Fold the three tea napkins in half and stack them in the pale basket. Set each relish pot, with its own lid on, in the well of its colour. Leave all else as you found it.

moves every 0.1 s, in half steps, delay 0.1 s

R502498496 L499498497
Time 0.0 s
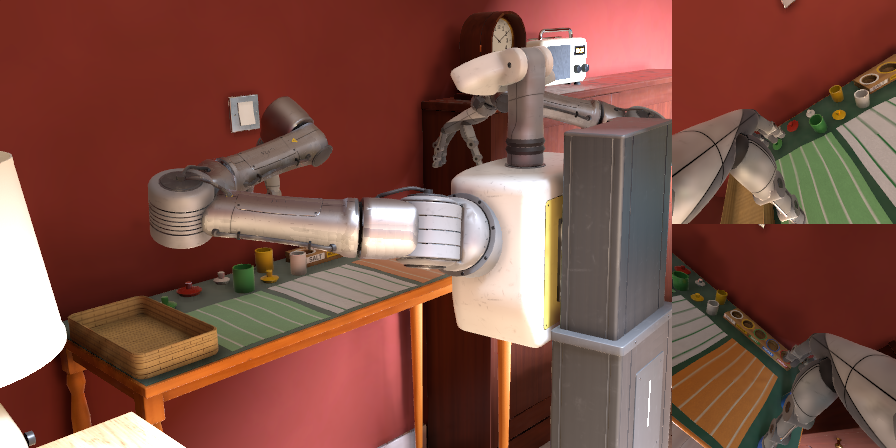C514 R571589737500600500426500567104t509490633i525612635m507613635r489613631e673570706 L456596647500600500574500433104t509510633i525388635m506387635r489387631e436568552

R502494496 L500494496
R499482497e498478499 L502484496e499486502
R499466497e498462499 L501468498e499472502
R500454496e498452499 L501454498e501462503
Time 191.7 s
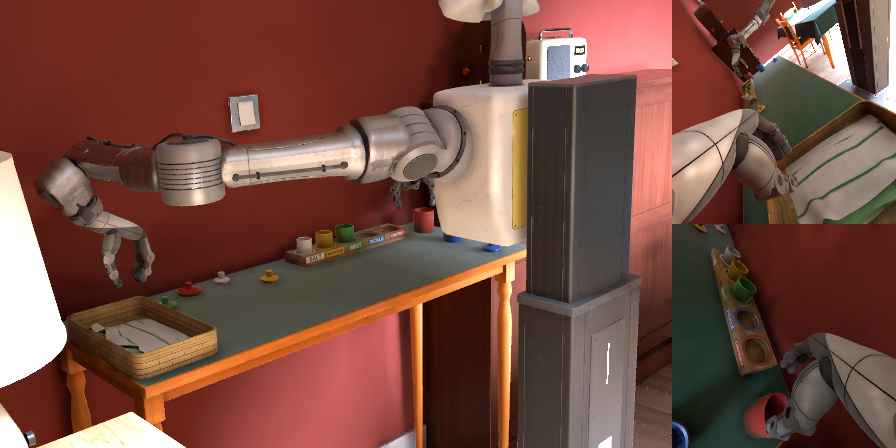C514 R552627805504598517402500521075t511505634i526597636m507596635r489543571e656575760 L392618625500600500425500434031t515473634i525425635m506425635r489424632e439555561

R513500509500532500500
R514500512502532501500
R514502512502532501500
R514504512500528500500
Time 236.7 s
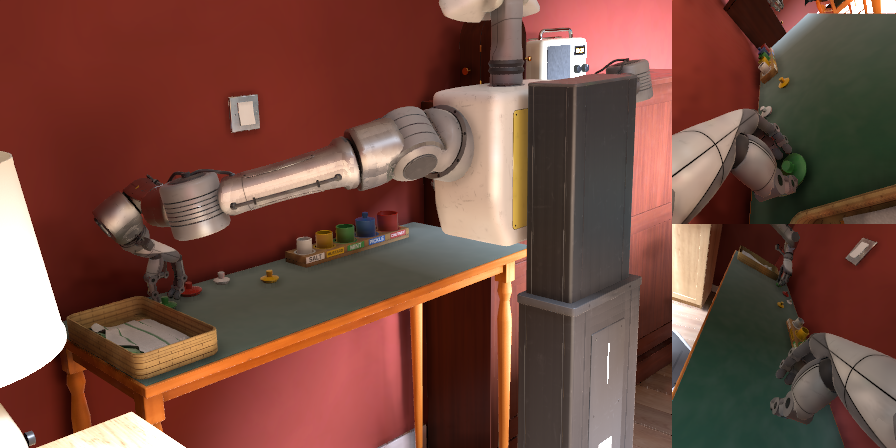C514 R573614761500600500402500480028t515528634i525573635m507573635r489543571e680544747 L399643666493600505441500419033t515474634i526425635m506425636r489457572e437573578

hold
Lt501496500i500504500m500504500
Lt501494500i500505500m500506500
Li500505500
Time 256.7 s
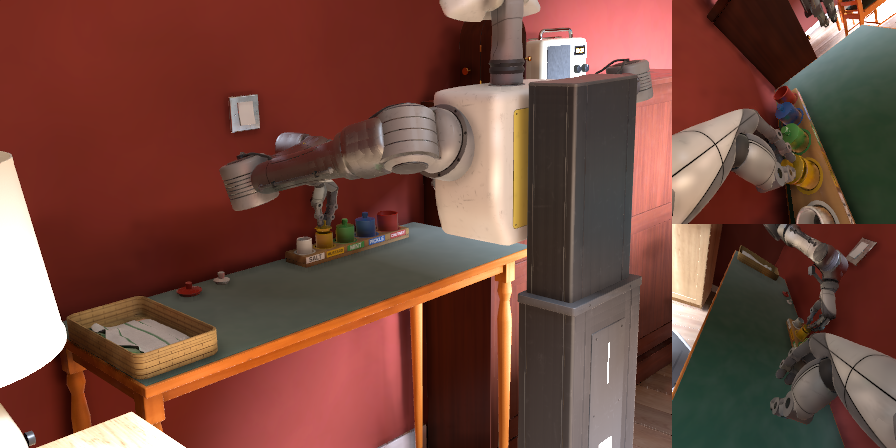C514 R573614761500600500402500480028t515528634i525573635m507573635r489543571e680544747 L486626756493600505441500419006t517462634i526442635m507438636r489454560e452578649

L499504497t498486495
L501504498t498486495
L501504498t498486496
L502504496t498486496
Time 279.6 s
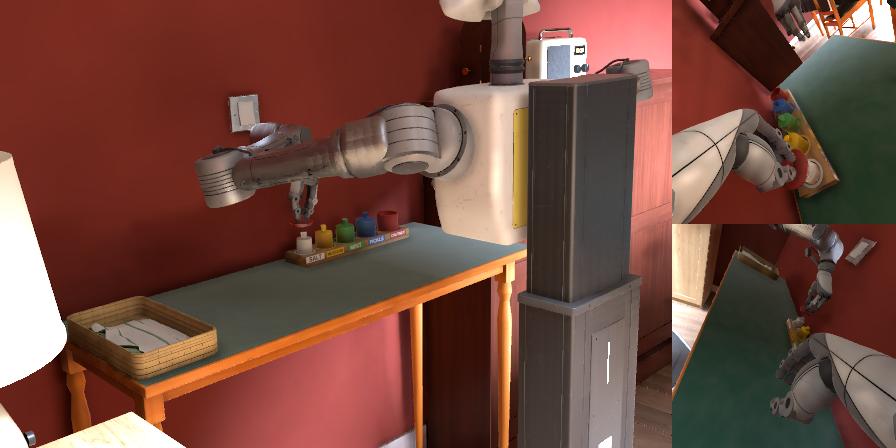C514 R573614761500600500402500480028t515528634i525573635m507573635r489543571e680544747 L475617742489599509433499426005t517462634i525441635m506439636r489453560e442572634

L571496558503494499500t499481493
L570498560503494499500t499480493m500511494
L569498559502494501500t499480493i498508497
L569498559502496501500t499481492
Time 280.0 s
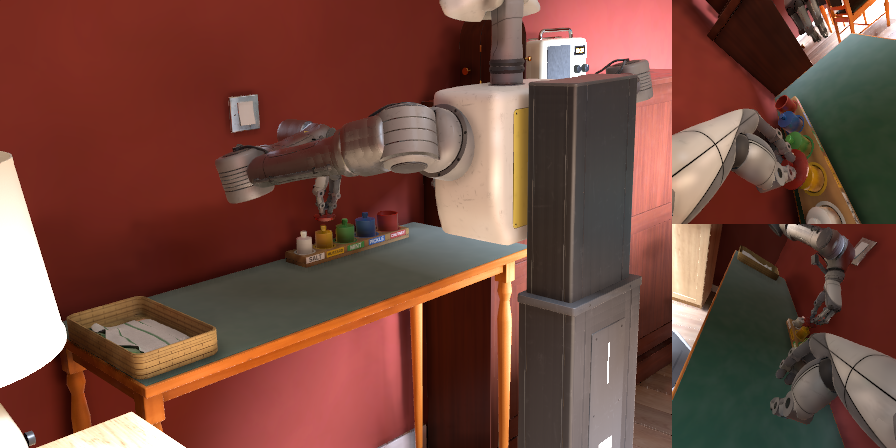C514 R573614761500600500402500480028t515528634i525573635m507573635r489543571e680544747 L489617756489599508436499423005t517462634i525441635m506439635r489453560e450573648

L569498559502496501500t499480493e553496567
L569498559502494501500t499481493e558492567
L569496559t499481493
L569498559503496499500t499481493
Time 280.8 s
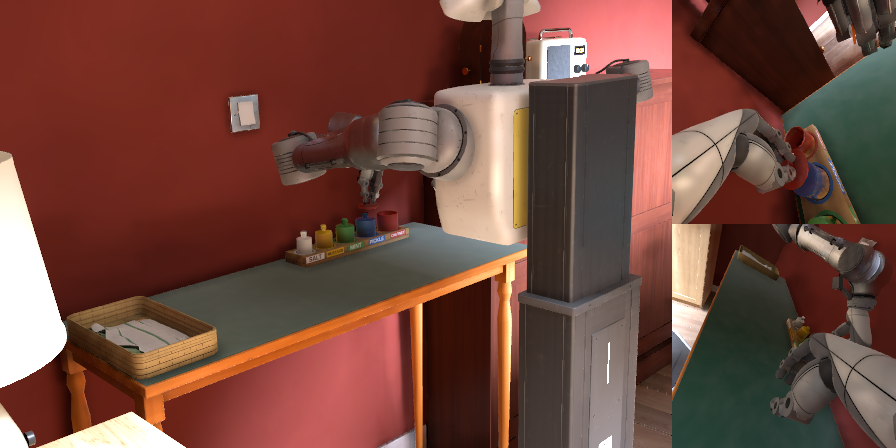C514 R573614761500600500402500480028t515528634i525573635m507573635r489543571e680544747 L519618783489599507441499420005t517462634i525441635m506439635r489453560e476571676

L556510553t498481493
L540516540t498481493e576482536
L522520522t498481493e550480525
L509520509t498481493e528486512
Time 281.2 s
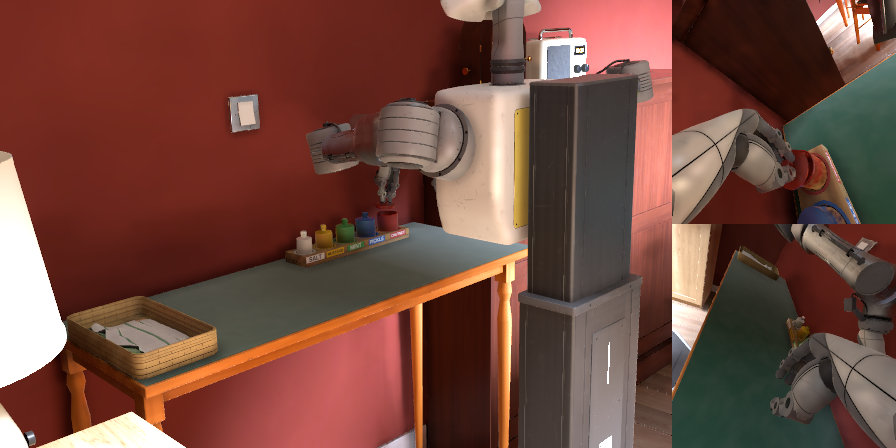C514 R573614761500600500402500480028t515528634i525573635m507573635r489543571e680544747 L530621795489599507441499419005t517462634i525441635m506439635r489453560e494568686

L502512501t497481493
Lt497484494i499507497m501510495
Lt496486495i499506498m501509496
Lt496486495i499505498m500508496
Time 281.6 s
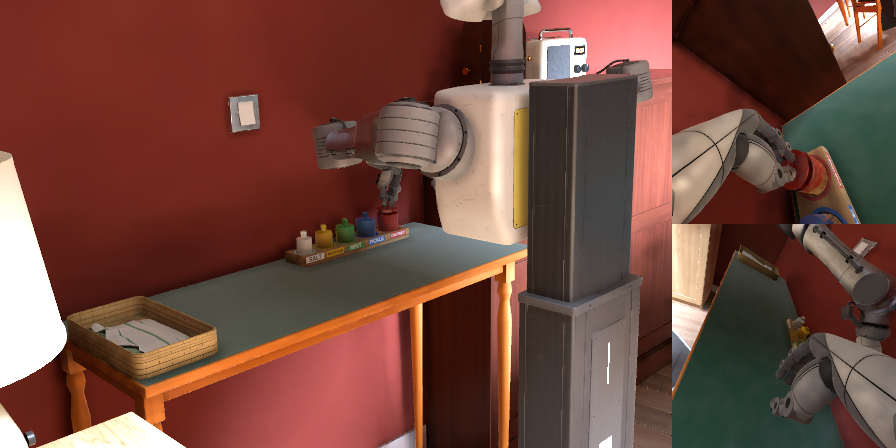C514 R573614761500600500402500480028t515528634i525573635m507573635r489543571e680544747 L530623796489599508441500419006t516462634i526441635m507439635r489453560e497566687

Lt496486495
Lt496486495
Lt496486495
L499496493t496486495
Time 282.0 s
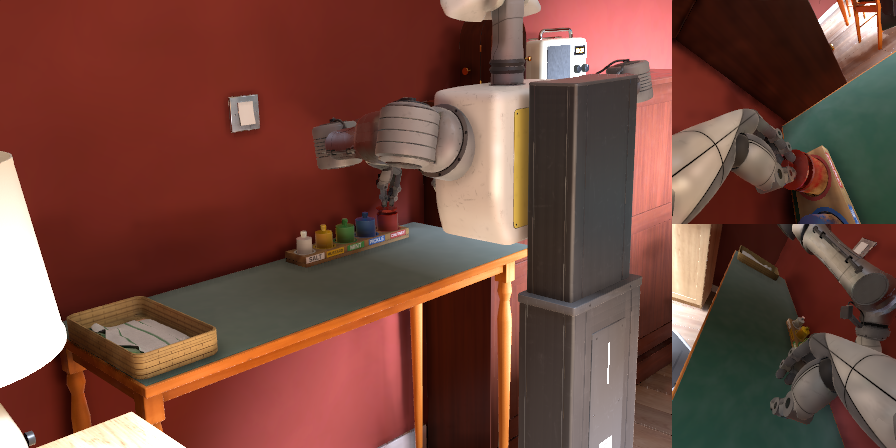C514 R573614761500600500402500480028t515528634i525573635m507573635r489543571e680544747 L530623796489599508441500419006t516462634i526441635m506439635r489453560e497566687

Lt496486495
Lt496486495
Lt496486495
L500498496t496486495
L500498496t496486496i499505499
L503500495t496486496e509494505
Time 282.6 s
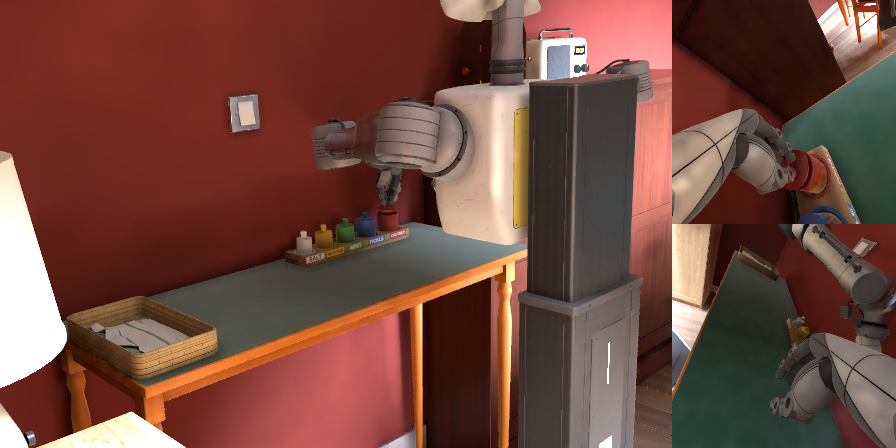C514 R573614761500600500402500480028t515528634i525573635m507573635r489543571e680544747 L530623795489599508441500419006t516462634i526441635m506439635r489453560e497566687

L503502495t496486495e510492507
L502502496t496486495e511490505
L500502496t496486495e510490507
L500502496t496486495e510490507
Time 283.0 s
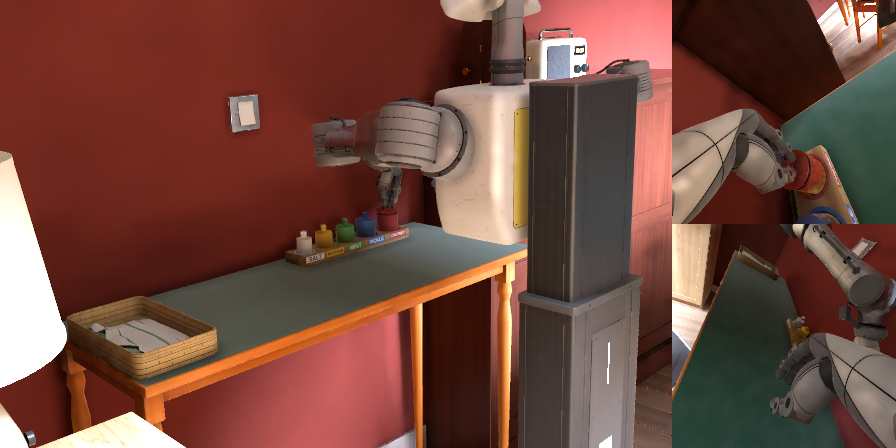C514 R573614761500600500402500480028t515528634i525573635m507573635r489543571e680544747 L531625795488599508441500419006t516462634i526441636m506439635r489453560e497565687

L500504496t496486495e511496505
L500502496t496486495e511496505
L500502496t496486495e511494505
L500502496t496486495e510494503
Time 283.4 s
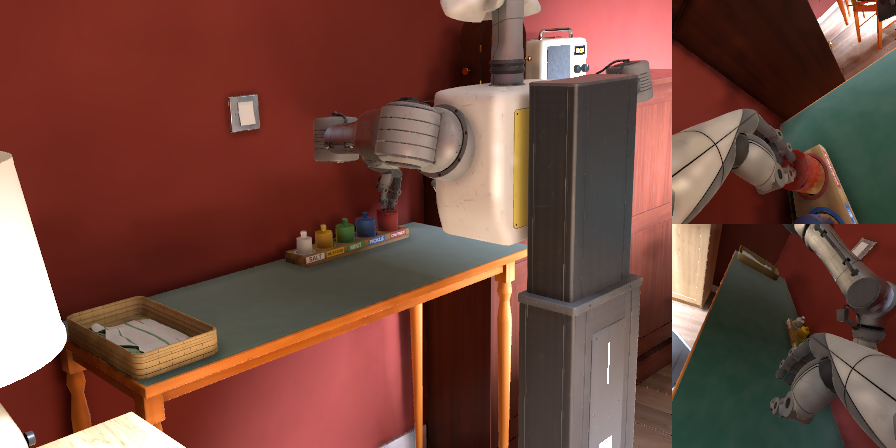C514 R573614761500600500402500480028t515528634i525573635m507573635r489543571e680544747 L531626795489599508441500419006t516462634i526441636m506439635r489453560e497563688

L500504496t496486495e510496503
L500506496t496484495i498506498m500509496e512496506
L499506497t496482494i498507497m500510495e513500502
L500506496t496483495i498505498m500509496e512504504
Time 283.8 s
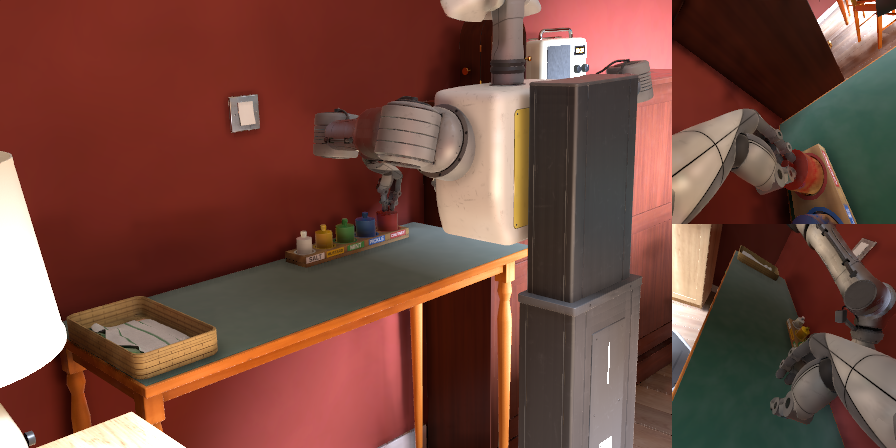C514 R573614761500600500402500480028t515528634i525573635m507573635r489543571e680544747 L531627795489599508441500419006t516463634i526442636m507439635r489453560e497561688

Lt496481494i498505498m499510496
L500498496t497479492i498506497m499510495
Lt497479492
Lt496480492i498507497m499511494
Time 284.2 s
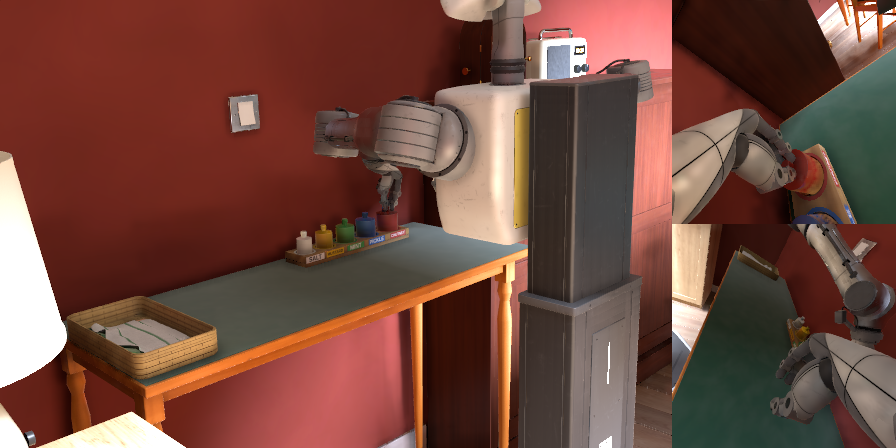C514 R573614761500600500402500480028t515528634i525573635m507573635r489543571e680544747 L531627795489599508441500419006t516462634i526442635m507439635r489453560e497560688

Lt496480493
Lt496480493
Lt496480493
Lt497485495i499506498m500508496
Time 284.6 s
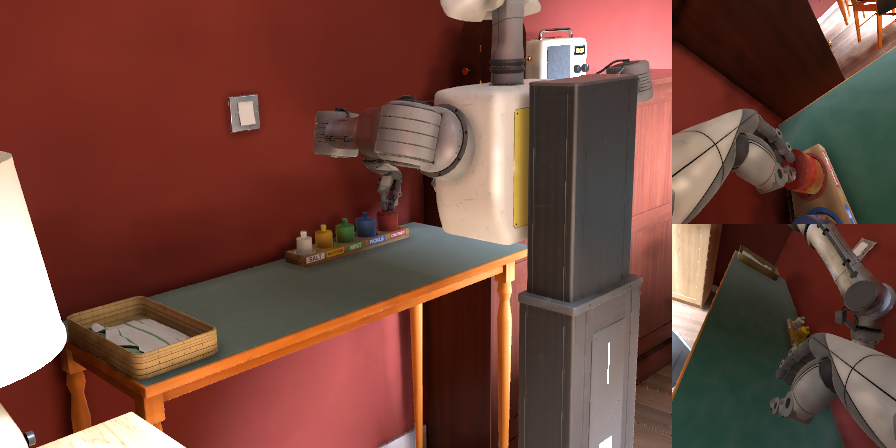C514 R573614761500600500402500480028t515528634i525573635m507573635r489543571e680544747 L531627795489599508441500419006t516462634i525441635m506439635r489453560e497560688

Lt499495499i500502500m500503499
Lt500501500i500499500m500499500
hold
Li500499500m500499500
Lt500501500i500499500
Lt500503500i500496500m500497500
Lt499507500i500490500m500492500r500501503
Lt499509499i500485499m500488499r500503507
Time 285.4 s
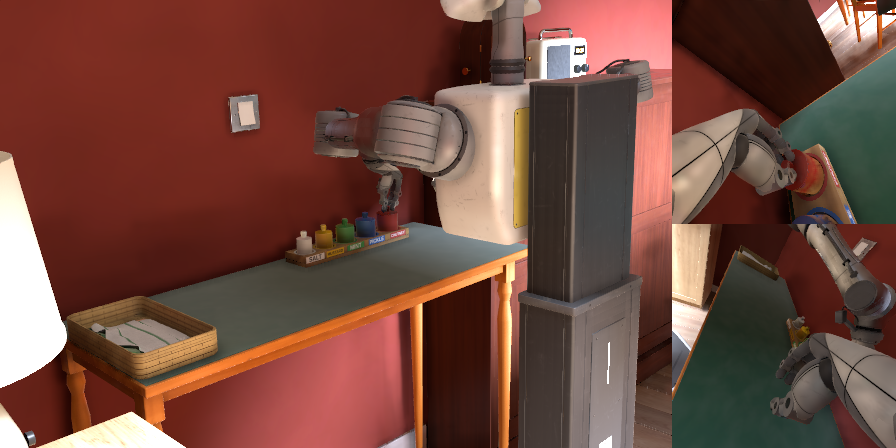C514 R573614761500600500402500480028t515528634i525573635m507573635r489543571e680544747 L531627795489599508441500419011t516465634i526439635m506437636r489453560e498560688

Lt499505500i500485500m501492500r500503507
Li500494500r500502507
L501496494i500501501
Lr500500503
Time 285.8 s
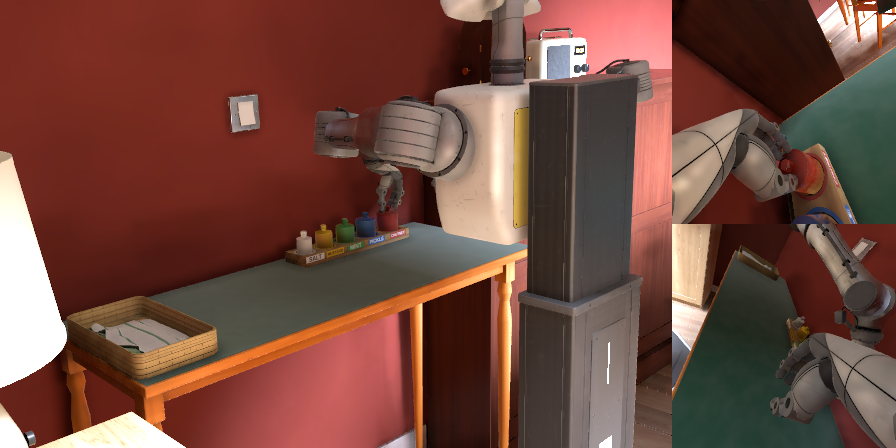C514 R573614761500600500402500480028t515528634i525573635m507573635r489543571e680544747 L531627796489599508441500419032t515473634i526423635m507426635r489456568e498560688

hold
hold
L500482496
L499464493t500501500i500498500m500499500
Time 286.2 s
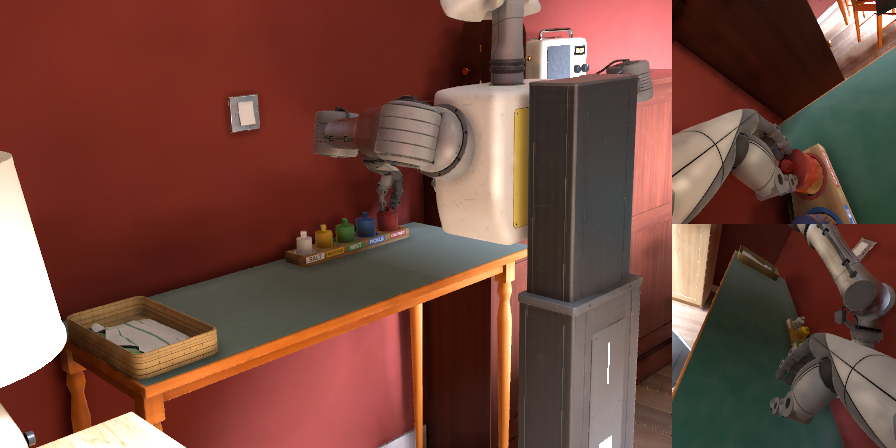C514 R573614761500600500402500480028t515528634i525573635m507573635r489543571e680544747 L531627795489599508441500419030t515472634i526427635m507426635r489456571e497560688

L495454479t500502500m500498500
L490454462t500501500m500499500
L481462439t499504500i500496500m500496500
L473472419499498497500t500501500i500499500m500499500
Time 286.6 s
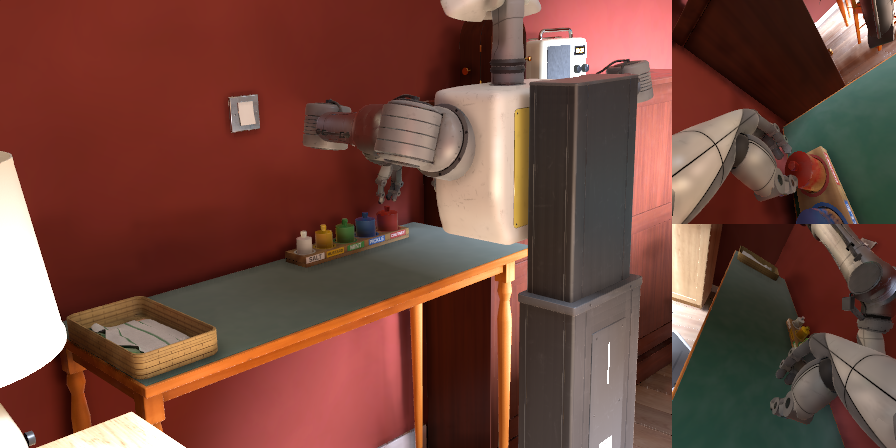C514 R573614761500600500402500480028t515528634i525573635m507573635r489543571e680544747 L530619792488599508441500419033t515474634i526425635m507425635r489456571e490555686

L469482410497494496500t499504500i500496500m500496500
L469490410496492496500t500501500i500499500m500499500e422482450
L468492412494490495500t499504500i500496500m500496500
L466494411495488493500t500501500i499500500m500499500
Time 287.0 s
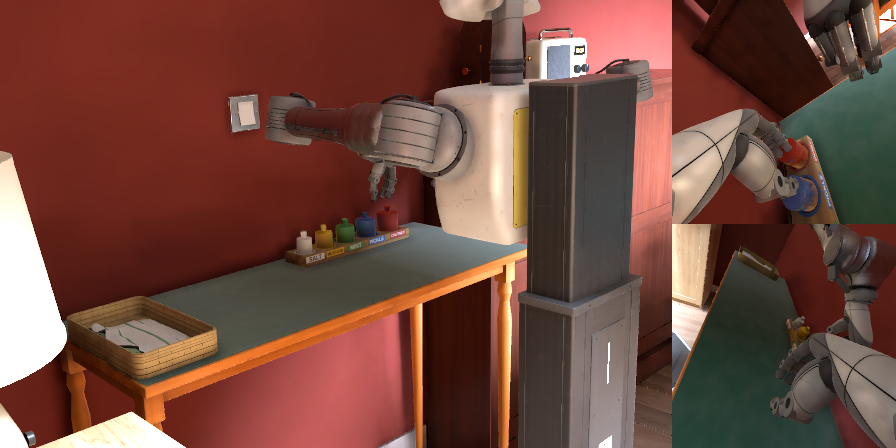C514 R573613761500600500402500480028t515528634i525573635m507573635r489543571e680544747 L524615775490599508444500417039t514477634i526421636m507421636r489456571e471549675

L465496410495486493500t499504500i500497500m500497500
L466496411495486493500t500501500i500499500m500499500
L467496414496486496500t499504500i500496500m500496500
L467496414496486496500t500501500i500499500m500499500
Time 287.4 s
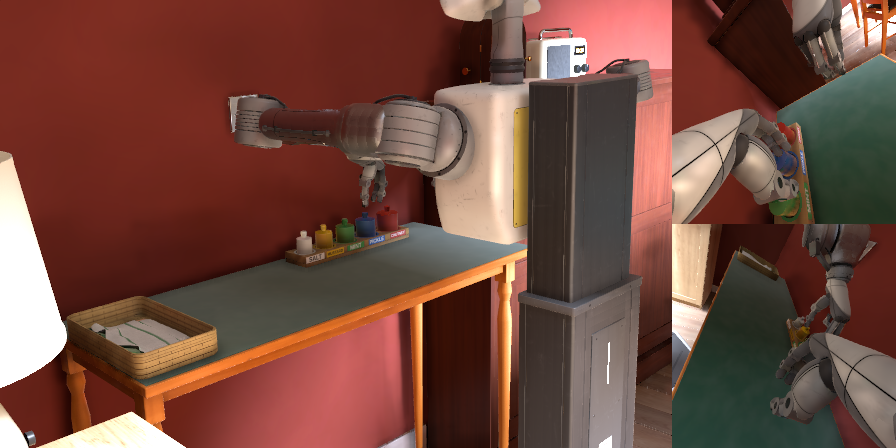C514 R573614761500600500402500480028t515528634i525573635m507573635r489543571e680544747 L517613757494600504452501412045t514480634i525419636m507419636r489456571e456549661

L468496412496484496500t499504500i500497500m500497500e452502435
L466496411496484496500t500501500i500499500m500500499e454496432
L465498413496484496500t499504500i500496500m500496500
L466496416498482495500t500500499i500499500m500499500
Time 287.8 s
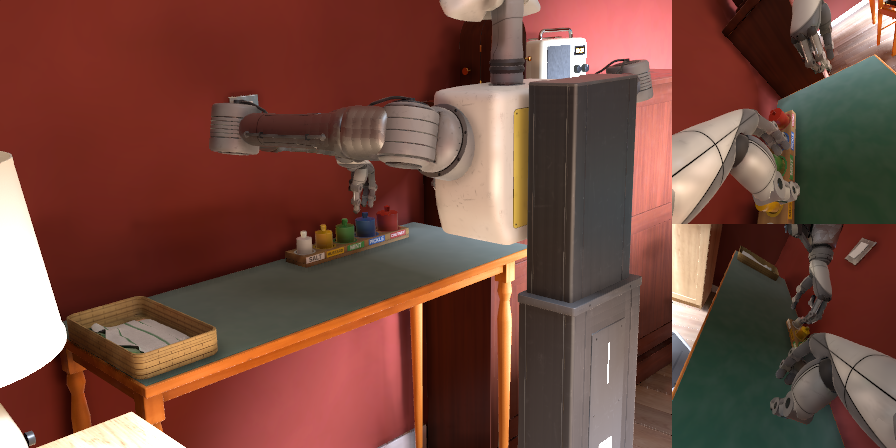C514 R573614761500600500402500480028t515528634i525573635m507573635r489543571e680544747 L511613738496600502463501407050t513483634i525416636m507416635r489456571e446550646

L471498425497484496500t499503500i500496500m500496500
L476500436497486496500t500501500i500499500m500499500
L483500453496490498500t499505500i500496500m500496500
L489500465498492499500t499507500i500494500m500494500
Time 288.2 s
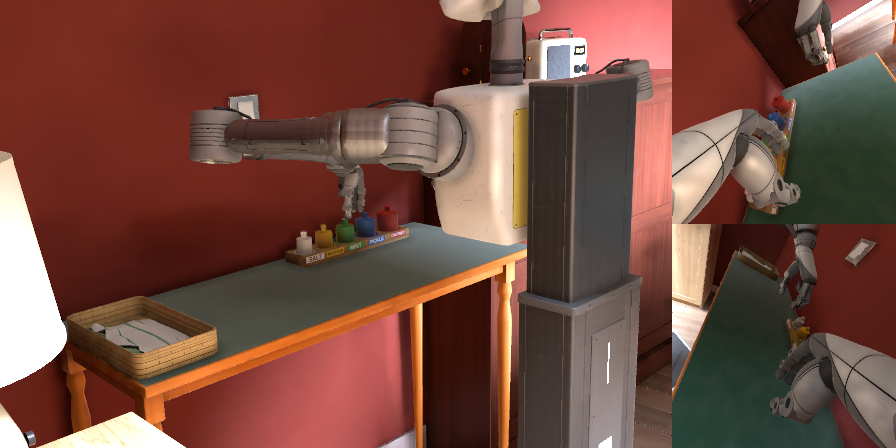C514 R573613761500600500402500480028t515528634i525573635m507573635r489543571e680544747 L505612723499600501474501404056t513485634i525413636m507413635r489456571e439552632

L495500479498496499500t499509500i500491500m500491500
Lt498510500i500489500m500489500
Lt499509500i500491500m500491500
hold
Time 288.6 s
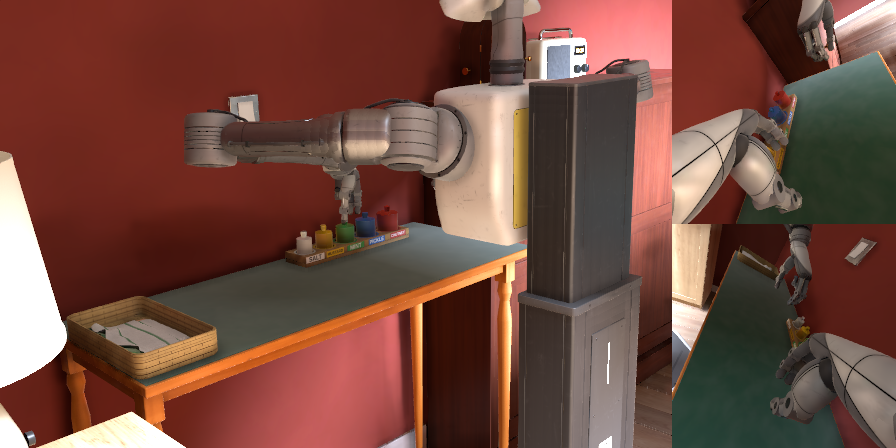C514 R573614761500600500402500480028t515528634i525573635m507573635r489543571e680544747 L503612718500600500477500403074t511494634i526404636m507404635r489456571e437552628

hold
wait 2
L501500498
hold
hold
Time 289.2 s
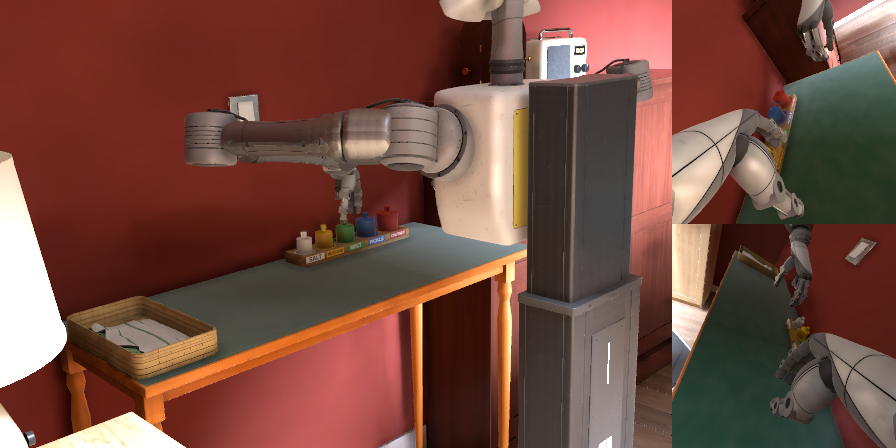C514 R573614761500600500402500480028t515528634i525573635m507573635r489543571e680544747 L503612718500600500477500403086t510500634i526398636m507398635r489456571e437552628

L499498497
hold
hold
hold
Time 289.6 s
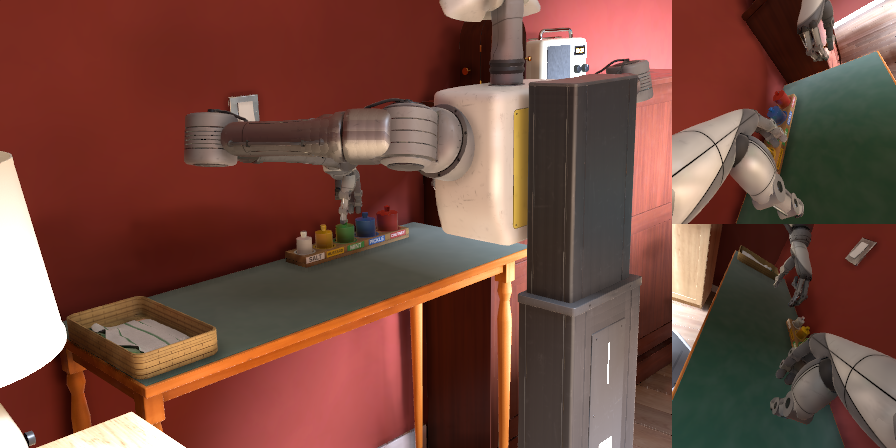C514 R573614761500600500402500480028t515528634i525573635m507573635r489543571e680544747 L503612719500600500477500403086t510500634i526398636m507398635r489456571e437552628

hold
hold
hold
hold
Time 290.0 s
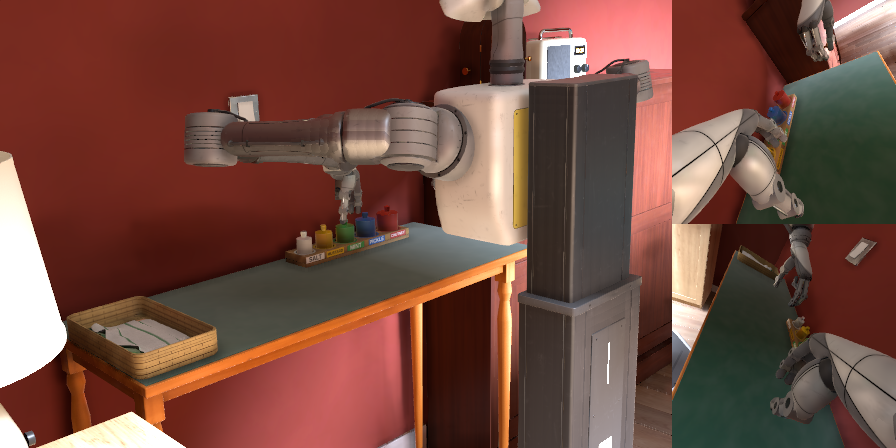C514 R573614761500600500402500480028t515528634i525573635m507573635r489543571e680544747 L503612719500600500477500403086t510500634i526398636m507398635r489456571e437552628

done
